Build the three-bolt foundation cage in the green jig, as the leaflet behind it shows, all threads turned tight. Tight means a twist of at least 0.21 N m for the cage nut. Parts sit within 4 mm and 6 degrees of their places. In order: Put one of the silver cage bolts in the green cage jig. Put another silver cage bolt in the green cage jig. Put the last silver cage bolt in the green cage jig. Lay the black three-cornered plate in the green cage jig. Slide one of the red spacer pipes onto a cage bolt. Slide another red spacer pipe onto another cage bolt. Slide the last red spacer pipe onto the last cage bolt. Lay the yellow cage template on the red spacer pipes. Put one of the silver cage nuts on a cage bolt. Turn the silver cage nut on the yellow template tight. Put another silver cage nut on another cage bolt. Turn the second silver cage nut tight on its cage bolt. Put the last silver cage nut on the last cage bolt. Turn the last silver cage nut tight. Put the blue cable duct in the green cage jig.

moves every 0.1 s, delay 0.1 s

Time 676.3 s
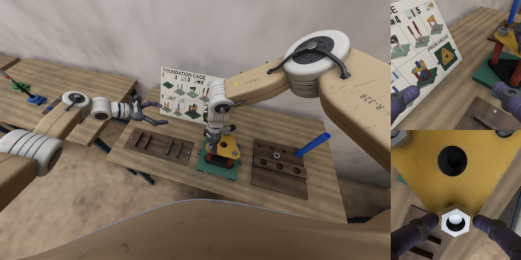C558 R520651323500600500536500407038t500472646i500527646e559544310 L464632354580550532537500407083t500550646i500450646e409579280 E495557

R501499498500442500500e499501499
R501499498500441500500e496500500
R501499499500443500500e500501499
R501499499500441500500e500501499
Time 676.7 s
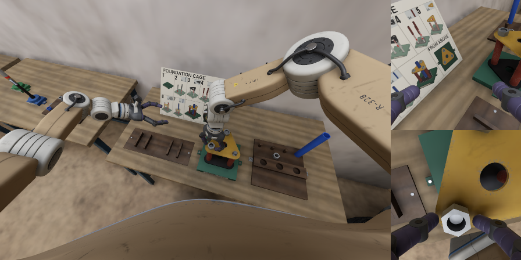C558 R520651323500600500593500464038t500472646i500527646e559544310 L464633354580550532537500407083t500550646i500450646e409579280 E495557

R501499499500442500500e499500499
R501498499500444500500t500504500i500496500e499499499
R501498499500455500500
R501499499500471500500t500504500i500496500e502504499
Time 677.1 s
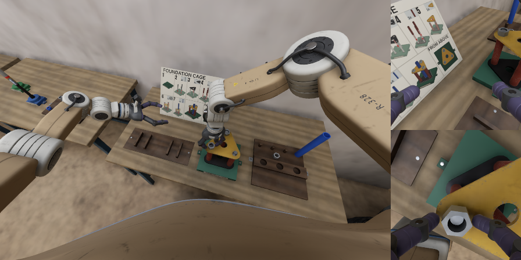C558 R520651323500600500593500538033t500475646i500525646e558544310 L464632354580550532537500407083t500550646i500450646e409579280 E495557

R501499498500493501500t500504500i500496500
R502499498500513501500t500503499i500495499
R501499498500534500500t500511496i500482494
R501499499500549500500t500518493i500472488
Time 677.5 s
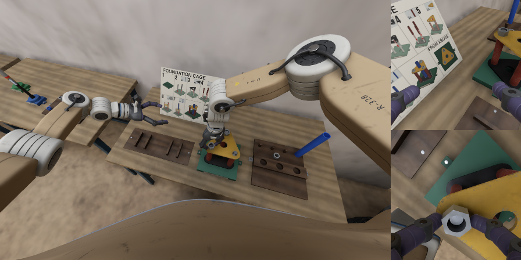C558 R520651323500600500594500534028t500478646i500523646e560545310 L463633354580550532537500407083t500550646i500450646e408579280 E495557

R501499499500556500500t500519492i500470486
R501499498500558500500t500520492i500469486
R501499498500559500500t500521492
R501498498500558500500t500520492i500470487
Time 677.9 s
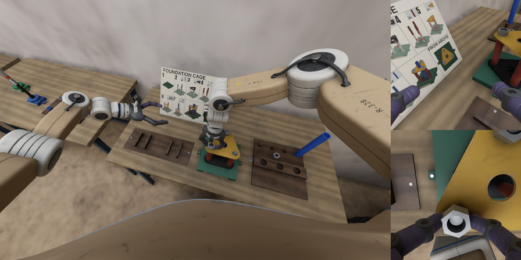C558 R520651323500600500584500446025t500480645i500521646e564552310 L464632354580550532537500407083t500550646i500450646e408579280 E495557

R501498498500557500500t500519493i500472488e501510498
R501499498500558500500t500518493i500473488
R500499498500558500500t500517493i500474489
R500499498500559500500t500516494i500476490
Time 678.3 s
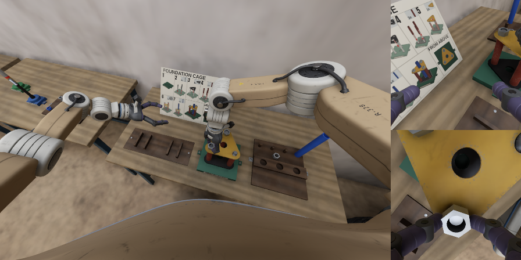C558 R520652323500600500518500402025t500479645i500521646e565557309 L463633354580550532537500407083t500550646i500450646e409579280 E495557

R500499498500559500500e498508498
R500499498500558500500i500477491e498502499
R500499498500559500500t500515494e497500500
R500499498500559500500e497499500
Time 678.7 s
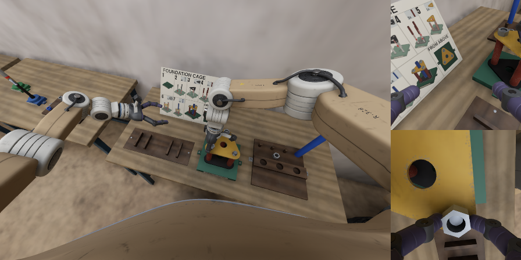C558 R520651323500600501439500421025t500479645i500521646e566559308 L463632354580550532537500407083t500550646i500450646e408579280 E495557

R500499498500558500500i500478491e497498500
R500499499500558501500
R501499499500558501500t500516494e498501500
R501499499500558501500i500477491e497498501
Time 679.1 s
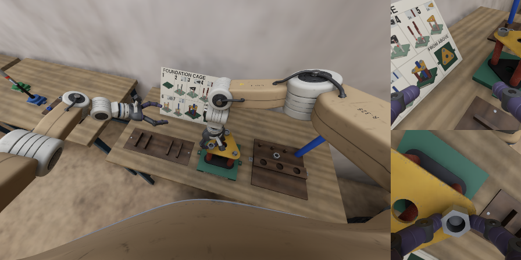C558 R520652323500600500402500481025t500479645i500521646e565559308 L463633354580550532537500407083t500550646i500450646e408579280 E495557

R500499499500559500500
R500499498500559500500e498502499
R501499498500560501500e499501500
R500499499500559501500e499499500
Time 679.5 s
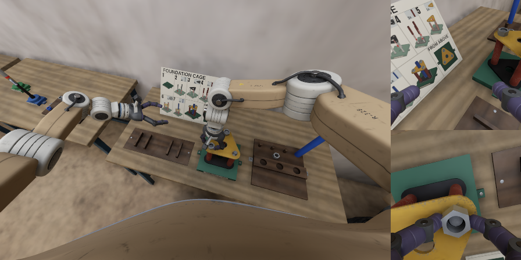C558 R520652323500600500427500568025t500479645i500521646e565560308 L463633354580550532537500407083t500550646i500450646e409579280 E495557

R501499499500559501500
R500499499500555500500
R501499499500545500500
R500499498500529500500
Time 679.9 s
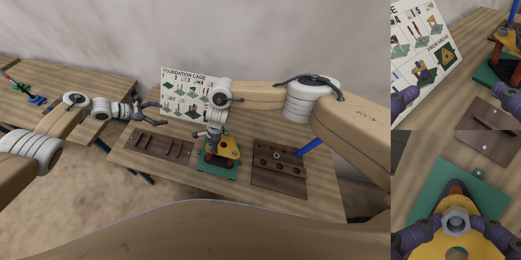C558 R520652323500600500488500599025t500479645i500521646e566562307 L463633354580550532537500407083t500550646i500450646e409579281 E495557

R501499498501515500500
hold
hold
hold
